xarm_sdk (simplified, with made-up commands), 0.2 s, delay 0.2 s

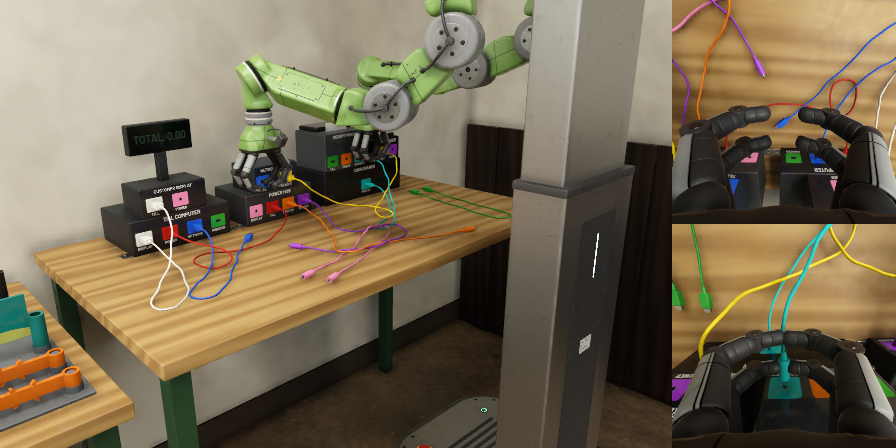R 548 -77 121, 0 0 -100, -1 100 0, 0, tips 19 -5 130, 18 5 129, -18 10 130, -18 -11 130. L 425 385 145, 0 0 -100, -1 100 0, 27, tips 18 21 131, 18 -21 131, -18 -21 131, -18 21 131. Base. Camera -666 1097 477, 72 -62 -31, -65 -76 -2
right.set_servo_cartesian([547.8, -76.8, 120.5, -179.9, 0.0, -179.7])
right.set_gripper_position(0)
right.move_thumb(19.1, -5.1, 130.4)
right.move_index(18.4, 5.3, 129.2)
right.move_middle(-18.4, 10.1, 130.3)
right.move_ring(-18.4, -10.8, 130.3)
left.set_servo_cartesian([425.1, 385.1, 144.7, 179.9, -0.1, -179.5])
left.set_gripper_position(179)
left.move_thumb(18.0, 21.3, 130.7)
left.move_index(18.4, -21.2, 130.6)
left.move_middle(-18.4, -21.2, 130.6)
left.move_ring(-18.4, 21.2, 131.0)
base.move(0.0, 0.0, 0.0)

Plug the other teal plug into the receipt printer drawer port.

right.set_servo_cartesian([555.3, -76.9, 121.5, -179.8, 0.1, -179.5])
right.move_thumb(18.3, 20.3, 104.1)
right.move_index(18.4, -30.4, 90.9)
right.move_middle(-18.4, -29.9, 89.2)
right.move_ring(-18.4, 29.9, 89.5)
left.set_servo_cartesian([424.7, 385.2, 144.9, 179.9, -0.1, -179.5])
left.move_thumb(18.1, 21.8, 130.5)
left.move_index(18.4, -21.2, 130.5)
left.move_middle(-18.4, -21.9, 130.9)
left.move_ring(-18.4, 21.7, 130.9)
base.move(0.1, 0.0, 0.0)
